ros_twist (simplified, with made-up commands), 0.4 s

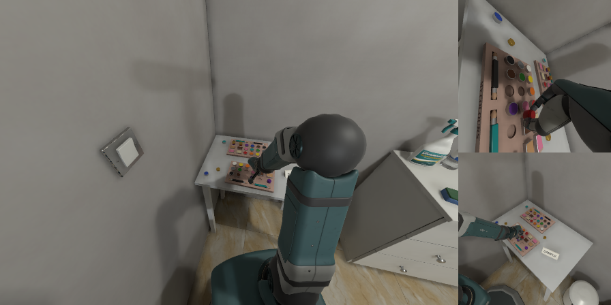R 524 -68 52, 10 -33 -94, 96 28 1, 7, tips 15 31 124, 15 63 125, 7 44 64. Base. Camera 22 160 687, 72 -11 -68, -15 -99 0

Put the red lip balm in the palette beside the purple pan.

twist: {linear: {x: -0.063, y: -0.021, z: -0.020}, angular: {x: 0.00, y: -0.01, z: -0.08}}
gripper: {position: 0.000}
thumb: {thumb_x: 0.000, thumb_y: 0.000, thumb_z: 0.000}
index: {index_x: 0.000, index_y: 0.000, index_z: 0.000}
middle: {middle_x: 0.000, middle_y: 0.001, middle_z: -0.004}
cmd_vel: {linear: {x: 0.000, y: 0.000}, angular: {z: 0.000}}
